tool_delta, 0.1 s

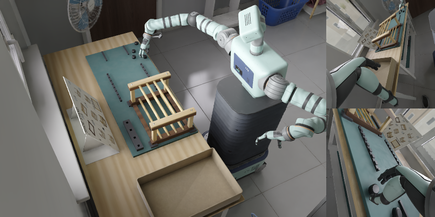R -104 1443 1702, 0 100 0, -57 0 -82, 40, tips 13 13 104, 18 66 105, 3 66 105. L 499 1208 811, 0 100 0, 97 0 -26, 81, tips 13 10 103, 18 -89 104, 3 -90 105. Base. Camera 1489, 1 76 64, 100 -1 0

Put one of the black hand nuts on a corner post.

R500500515500500500501t499500500i500500500m500500500 L500500500500500500500 B500500500
